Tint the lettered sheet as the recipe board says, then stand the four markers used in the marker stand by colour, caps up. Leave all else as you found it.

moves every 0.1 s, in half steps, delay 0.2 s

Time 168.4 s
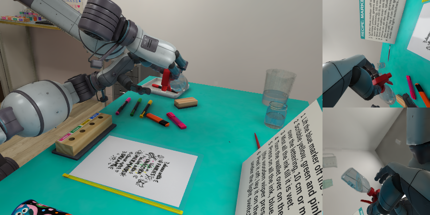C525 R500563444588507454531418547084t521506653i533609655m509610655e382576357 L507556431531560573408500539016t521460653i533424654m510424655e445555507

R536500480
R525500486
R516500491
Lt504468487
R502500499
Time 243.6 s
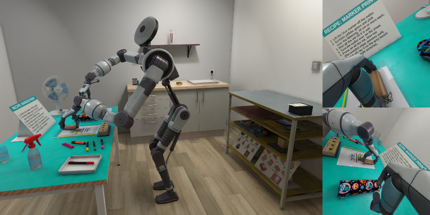C516 R314618735500600500456500410012t524535633i526581635m509554593e396516832 L306653659500600504599500515087t521496653i534389655m509389655e429627607

L506522466t501471499i499515500
L501522496498500498500t501472499i499514500
L499510504491500497500t501473499
L499506504487500498500
L499506504487500498500t501474499i499513500m499512499
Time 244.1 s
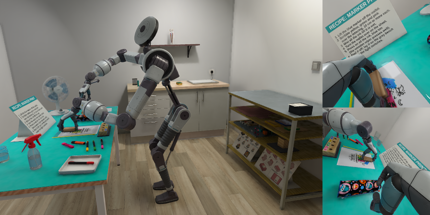C516 R314617735500600500456500410012t524535633i526581635m509554593e395516832 L307656653500600502599500515086t521496653i534390655m509390654e432628603

L500496502491500497500
L500484502t501476500i499512500
L500482502
L500488502
L500496500t502474499i499513500
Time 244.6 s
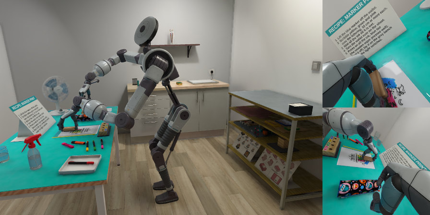C516 R314618735500600500456500410012t524535633i526581635m509554593e395516832 L307654653501600496599500515086t521496653i533390655m509390655e430627604

Lt502472499m500513499
hold
Lt501473499
L500496500t501474499
L502488498500498500500
L503474491
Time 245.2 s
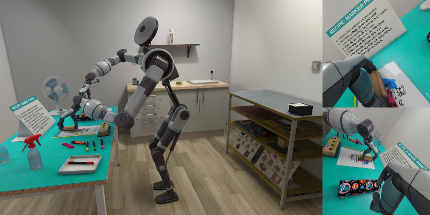C516 R314618735500600500456500410012t524535633i526581635m509554593e395516832 L307653653501600496599500515086t521496653i533390655m509390655e430626604

L505454481500496500500
L508440468500494500500
L515440450502490500500e500488467
L522452433502486500500e511490459
L527472414500482500500e525496457
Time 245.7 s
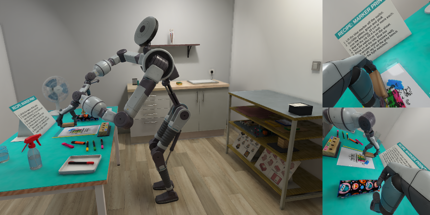C516 R314618735500600500456500410012t524535633i526581635m509554593e395516832 L309641646501600496598500520086t521496653i533390655m509390655e429624600

L531488403500478500500e535502455
L534498396500478498500e540504454
L534498396500478498500e543502456
L534498396500478500500t501475499i500512500m500512499e543498456
L536500394500478500500
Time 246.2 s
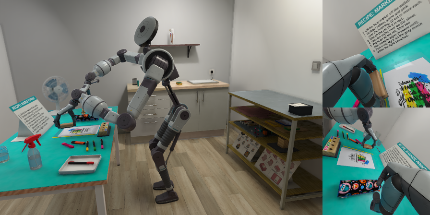C516 R314618735500600500456500410012t524535633i526581635m509554593e396516832 L316637621501600498593500538086t521496653i533390655m509390655e438624588

L536500394500478500500
L534498394500476500500
L534500394500476500500t501476500m499511499
L534500396500478500500e540492460
L534500394500478500500e539488458
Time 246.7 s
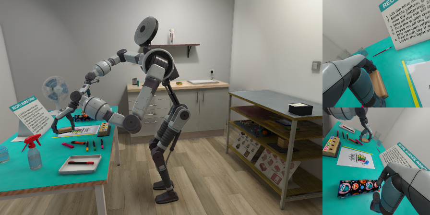C516 R314618735500600500456500410012t524535633i526581635m509554593e396516832 L325638593501600499583499556086t521496653i534390655m509389655e450624578

L534500394500478500500t501475499m500512499
L534498396500478500500t501473499i499513500
L536500396500478500500
L534504398500478500500t501474499
L531510403498478500500
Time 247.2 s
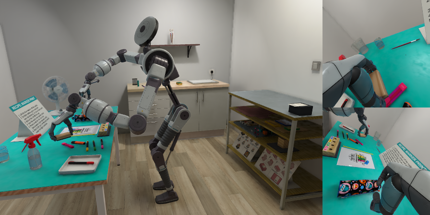C516 R314618735500600500456500410012t524535633i526581635m509554593e396516832 L335638563501600500568499573086t521496653i534390655m509389655e460622569

L527528416498482500500i499512500e531494480
L524544429498484500500e532498486
L517560450500490500500t501475500
L510564468500494502500
L505556485498496500500
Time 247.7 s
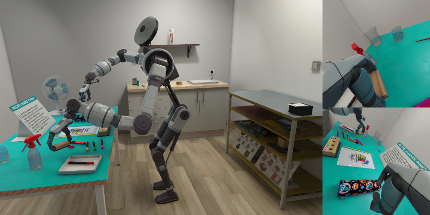C516 R314618735500600500456500410012t524535633i526581635m509554593e395516832 L341646545501600501558499581086t521496653i534390655m509389655e468621565

L503538493498498500500t501473499i499513500
L500520498t502469498i499515500m499515498
L500510500t502468498i499516500
Lt502469498
Lt501470498i499515499m500514498
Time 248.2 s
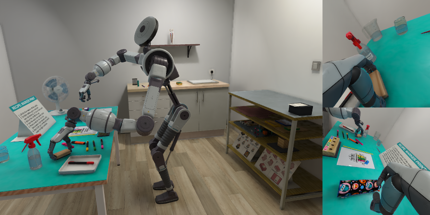C516 R314618735500600500456500410012t524535633i526581635m509554593e395516832 L341656542501600500557499582086t521496653i534390655m509390655e470623567

Lt501471499i499514500
Lt501473499m500513499
Lt501482500i500509500m500509499
Lt500496500i500502500m500502500
Lt500501500i500499500m500499500
hold
Li500499500m500499500
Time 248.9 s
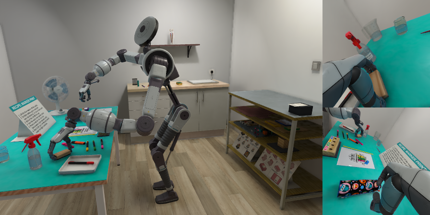C516 R314618735500600500456500410012t524535633i526581635m509554593e395516832 L341656543501600500557499582089t521498653i534389655m509389655e470623567

Lt500500501i500499500m500499500
Lt500503500i500496500m500496500
Lt500507500i500492500m500492500
Lt500508500i500491500m500491500
Lt500505500
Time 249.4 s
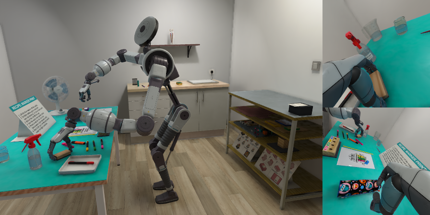C516 R314618735500600500456500410012t524535633i526581635m509554593e395516832 L341656543501600500557499582098t521502653i534384655m509384655e470623567

hold
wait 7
L500494500
L500478502
L499458506
L497438517
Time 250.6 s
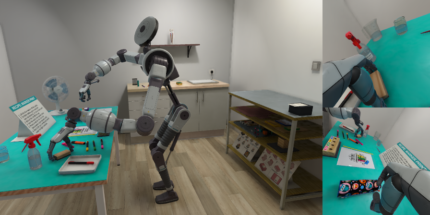C516 R314618735500600500456500410012t524535633i526581635m509554593e395516832 L342655543501600500557499582109t521507653i534378655m509378655e470623566

L493428530
L491430540e471488497
L492444544e471492499
L492462534e476496502
L494480521e483498505
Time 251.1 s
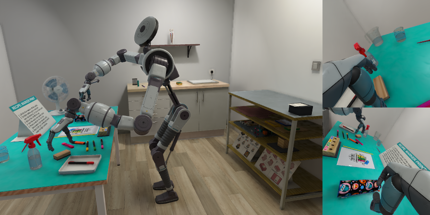C516 R314618735500600500456500410012t524535633i526581635m509554593e395516832 L340639549500600500557500582109t521507653i534378655m509378655e464620565

L497490509
L500496502
hold
hold
hold
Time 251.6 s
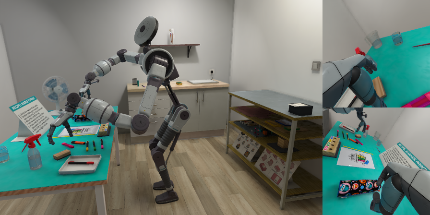C516 R314618735500600500456500410012t524535633i526581635m509554593e395516832 L339635553501600500557500582109t521507653i534378655m509378655e462620566

Lt500501500i497498500m499511499
Lt500503499i493496499m497536488
Lt501505499i492494499m498559464
Lt501506499i492495499m500552447
Li494497499
hold
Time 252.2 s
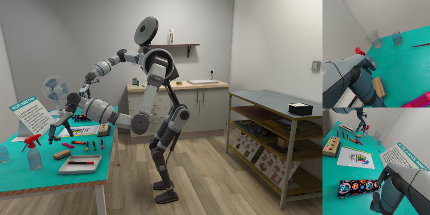C516 R314618735500600500456500410012t524535633i526581635m509554593e395516832 L339635553501600500557500582088t521512652i525371653m507437619e462620566

Lm501503491
Lm501501493
L498500502t500493502i500502501
L499496506500504500500t500489502i500506502
L498490513500510500500t500487501i500509502
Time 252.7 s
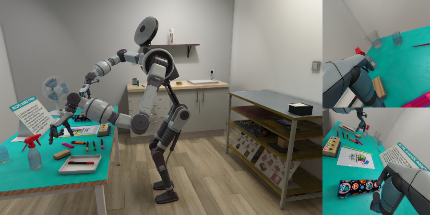C516 R314618735500600500456500410012t524535633i526581635m509554593e395516832 L339635554501600500557500582081t522510653i522372653m509446593e462620566

L495484519500520500500t500489500i500509501
L493480528500528500500t500491499i500510500
L492482536500534502500t499491500i499510500
L493488542500538502500t500491499i500510499
L493496542500540502500t500490494i500510498
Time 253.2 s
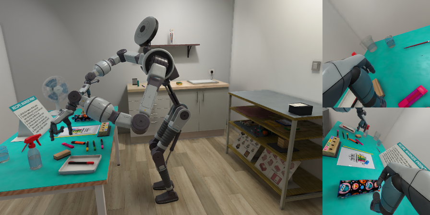C516 R314618735500600500456500410012t524535633i526581635m509554593e395516832 L338631560500600499572500570058t522494653i522387655m509446593e463619564

L491498540500540502500t502489487i501510493
L491500540502540502500t502490484i501510488
L491500542502540502500t502494487i503509484
L493500542502540502500t501494492i503509488
L493500542502540502500t500492496i502509493
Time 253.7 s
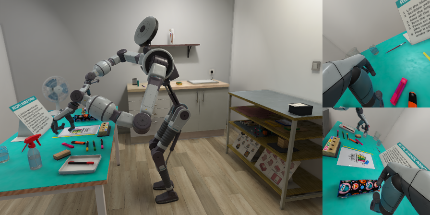C516 R314618735500600500456500410012t524535633i526581635m509554593e395516832 L336630571499600499592501540032t524478637i523405642m509446593e466617561

L491500540502540502500t500490498i501509498
L491502540500540502500i501510500e501484484
L491500540500540502500t500495500i500505500e499484484
L491500540502542502500t500495500i501505500
L491500542504542501500t500498500i500501499
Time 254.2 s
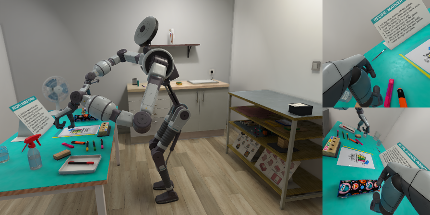C516 R314618735500600500456500410012t524535633i526581635m509554593e395516832 L334630582497600499600503504014t524467633i526419635m509446593e466613557

L491502542502540502500t500501499i501505498m500500498
L491500540502540502500t500503500i500502500m499500500
L491498540502540502500t500499500
L493500540502540502500t500496500m500500501
L493500540502540502500t500496500
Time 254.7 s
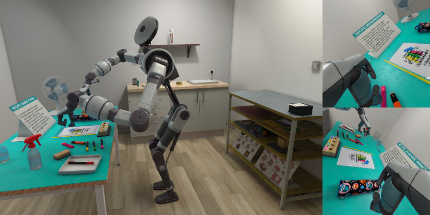C516 R314618735500600500456500410012t524535633i526581635m509554593e395516832 L332630594496600501593504464011t524465633i526422635m508446593e462610556

L491500540504540499500t500498499i500503499
L491500540504540499500t500501500i500501500
L491500540502538502500t500501500
L491500542502538502500t501495499i501504499m500500498
L491500542502540500500t500498500i500499500m500499500
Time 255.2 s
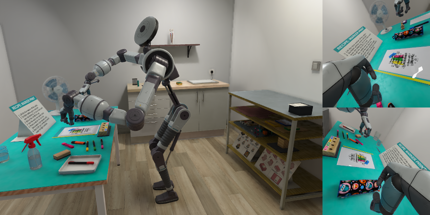C516 R314618735500600500456500410012t524535633i526581635m509554593e395516832 L330630603496600504577506436008t524463633i526424635m509446593e455608557

L491502540502540500500m500500501
L491510540502538500500
L493524538502536500500
L492546534502534502500
L495570529502528500500
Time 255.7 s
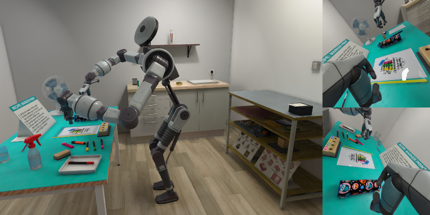C516 R314618735500600500456500410012t524535633i526581635m509554593e395516832 L328633615497600507547507412006t524461633i526423635m509446593e444608562

L496582523500522500500
L497576519500518500500
L498556513500512500500
L499534506500508500500
L500514502
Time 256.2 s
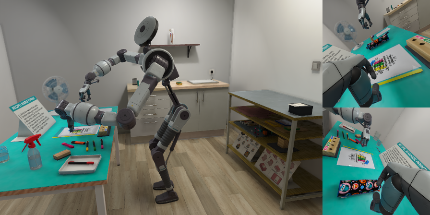C516 R314618735500600500456500410012t524535633i526581635m509554593e395516832 L327650621498600508532508406006t524461633i526423635m509446593e440612569

hold
hold
hold
L499510504500498500500
L497522509500496500500
L499536514500496500500
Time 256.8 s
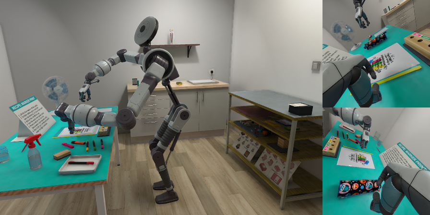C516 R314618735500600500456500410012t524535633i526581635m509554593e395516832 L327652621498600508530508405006t524461633i526423635m509446593e440612570

L499540514500496500500
L500538510500496500500
L499528504
L500518500
L500510500
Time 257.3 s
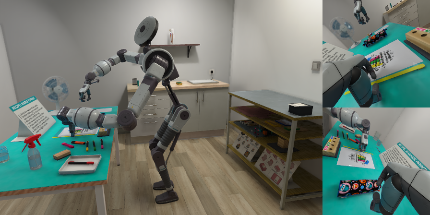C516 R314618735500600500456500410012t524535633i526581635m509554593e395516832 L327661624498600508534508406006t524461633i526423635m509446593e441616573

Lt500500501
hold
hold
Lt500501502
L500506502t500498501i500503500
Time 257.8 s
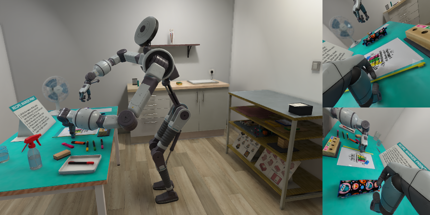C516 R314618735500600500456500410012t524535633i526581635m509554593e395516832 L327662624498600508534508406006t524460632i526423635m509446593e441616573

L499508504t500496501i501504500
L499508506i501504501
L499508508i500499500
Lt500498501
Lt500498501
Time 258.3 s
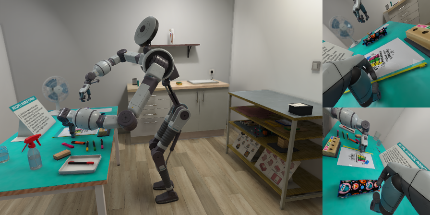C516 R314618735500600500456500410012t524535633i526581635m509554593e395516832 L326662624498600508534508406000t524456632i527427635m509446593e441616573

L501506504t500498501
Lt500497501
hold
Lt500498501
Lt500498501
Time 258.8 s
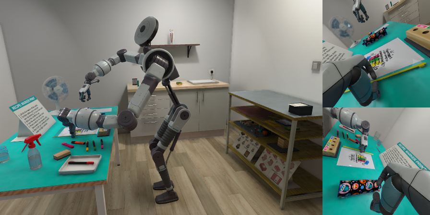C516 R314618735500600500456500410012t524535633i526581635m509554593e395516832 L326662625498600508534508406000t524452632i527424635m509446593e441616573

Lt500498501
Lt500502501
Lt500501500i500502500m500500499
Lt500500499i500503499m500500497
Lm500501496
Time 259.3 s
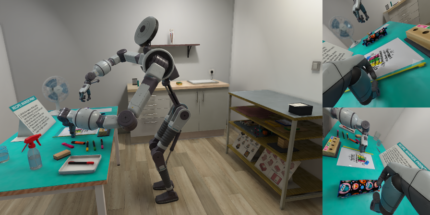C516 R314618735500600500456500410012t524535633i526581635m509554593e395516832 L326662625498600508534508406000t524451632i527424635m509446593e441616573

Lt500498499m500500496
L500496500i500503499m500500496
L500488500m500500496
L500488500i500502500m500500497
Lm500499498
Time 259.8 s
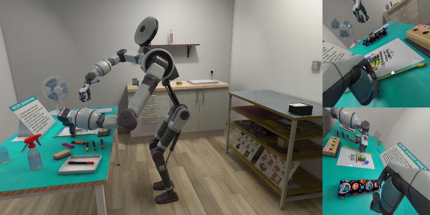C516 R314618735500600500456500410012t524535633i526581635m509554593e395516832 L326661625498600508534508406000t524450631i527427634m509446587e441616573

Lt500499500i500501500
Lt500500502i500501501m500500508
Lt500499502i500503502
Lt500507501i500499501m500500503
Lt500510500i499495500m500500502
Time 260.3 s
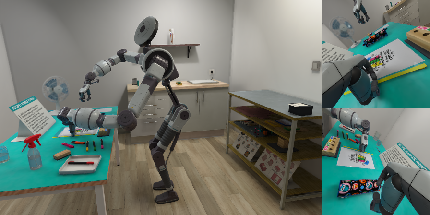C516 R314618735500600500456500410012t524535633i526581635m509554593e395516832 L326660625498600508534508406000t524449633i527429636m509446592e441616573

Lt500511500i499493500m500500501
hold
hold
Lt500501500
hold
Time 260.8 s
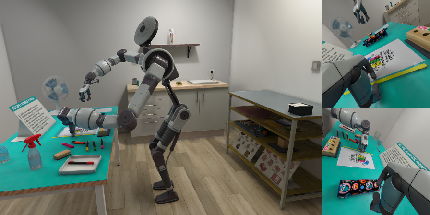C516 R314618735500600500456500410012t524535633i526581635m509554593e395516832 L326660625498600508534508406007t524461633i526423636m509446593e441616573

hold
L500502500
L500508500
L502516500
L502514500
hold
L500508500t500500501
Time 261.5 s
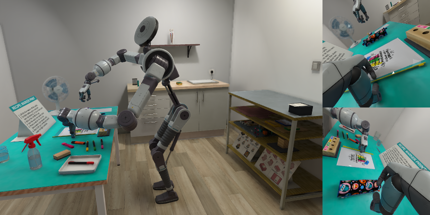C516 R314617735500600500456500410012t524535633i526581635m509554593e395516832 L326662625498600508534508406006t524461632i526422635m509446593e441616573

hold
hold
Lt500500502
Lt500498501i500503500
L499508504t500496501i501505500
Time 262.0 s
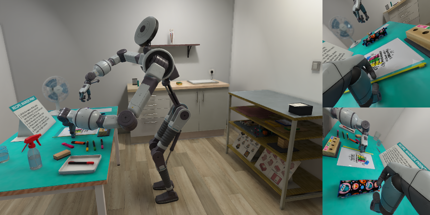C516 R314618735500600500456500410012t524535633i526581635m509554593e395516832 L326662625498600508534508406006t524460633i526423635m509446593e441616573

L499508506
L499508508i501505500
Lt500498501i500504501
Lt500503501i500504501
Li500502500
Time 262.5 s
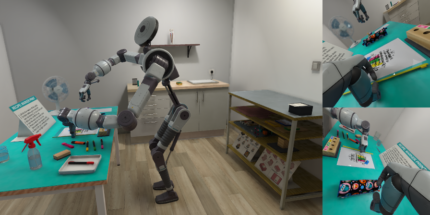C516 R314618735500600500456500410012t524535633i526581635m509554593e395516832 L326662626498600508534508406000t524457633i527429635m509446593e441616574

Lt500498499i500502499
Lt501495499i501503499m500500497
Li501503499m500500496
Lm500500496
L500506502t500498499i500502499m500500496
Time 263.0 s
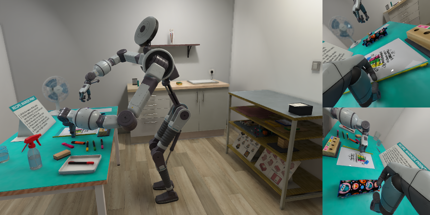C516 R314618735500600500456500410012t524535633i526581635m509554593e395516832 L326662626498600508534508406000t525454632i528433634m509446590e441616574

Lt500497499i500503499m500500496
hold
Lt500496499i500503499m500500497
Lt501495499i501504499m500499497
L500504500i501504498m500499497
